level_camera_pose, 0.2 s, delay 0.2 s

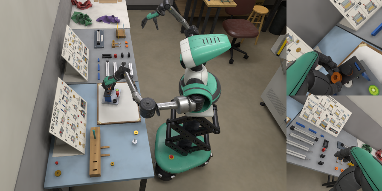R 115 958 1620, 0 100 -1, -99 0 11, 96, tips 15 -12 123, 21 106 124, 4 106 125, -13 107 122, -28 104 102. L -170 1193 1168, -3 100 1, 100 3 -8, 20, tips 15 -30 124, 24 -65 125, 6 -65 125, -10 -42 56, -22 -41 51. Base. Camera 1286, 5 73 68, 100 -6 0
R529739655500600499401500511096t500500500i500500500m500500500r500500500l500500500 L458798542497600501600503492020t500500500i500500500m500500500r500500500l500500500 B500500500

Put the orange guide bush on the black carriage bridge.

L457798542497600501600503492022t500502500i500498500m500498500r500501501
